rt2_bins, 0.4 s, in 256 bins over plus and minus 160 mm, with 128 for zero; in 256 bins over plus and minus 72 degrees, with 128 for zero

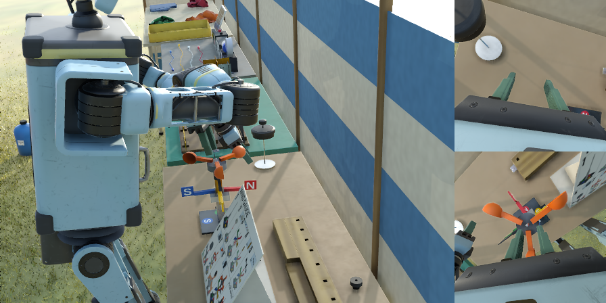R 306 110 965, 19 -13 -97, -56 -83 0, 28. L 476 308 824, 49 -10 -87, -17 -98 2, 60. Base. Camera -43 -1413 1644, 23 88 -41, 96 -28 -7

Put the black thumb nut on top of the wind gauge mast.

0 155 74 130 129 131 156 136 128 128 128 128 128 128 117 128 128 128
